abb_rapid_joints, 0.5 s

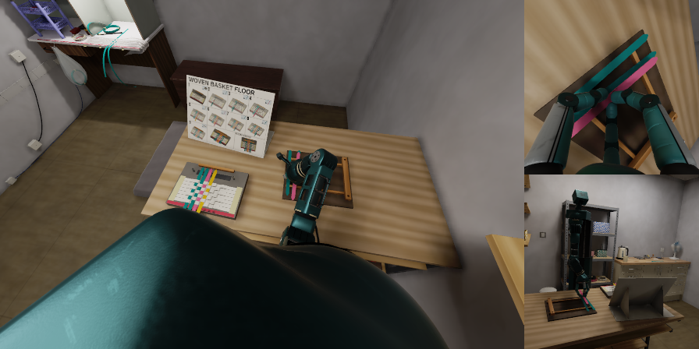R joints -22 21 91 36 -108 53, 500 253 63, 42 27 -87, 83 -49 25, 9, tips 0 -15 152, 7 4 148, -14 8 152. Torso joints 705. Base. Head 44 58. Camera 79 48 766, 38 37 -85, 70 -71 0
MoveAbsJ [-22.3,21.3,90.8,36.4,-108.1,52.9], vmax, fine, tool0;
g_MoveTo 9.2;
Set_thumb [0.0,-15.3,151.7];
Set_index [6.7,3.9,148.4];
Set_middle [-13.5,7.8,151.6];
Set_torso [705.4];
Set_base [0.0,0.0,0.0];
Set_head [44.4,58.2];

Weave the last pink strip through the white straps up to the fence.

MoveAbsJ [-34.3,5.8,113.2,35.7,-107.7,66.8], vmax, fine, tool0;
g_MoveTo 0.0;
Set_thumb [0.0,-10.2,149.5];
Set_index [6.4,3.7,148.3];
Set_middle [-7.0,3.7,148.5];
Set_base [0.3,-0.1,0.0];
